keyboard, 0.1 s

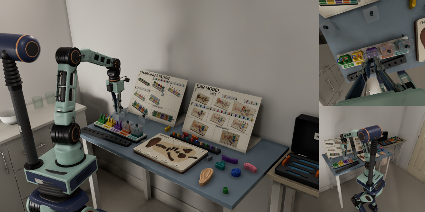R -291 788 1797, 0 100 0, 75 0 -67, 13. Base. Camera 935, -2 40 92, 100 5 0

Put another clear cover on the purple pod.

> f6 x13
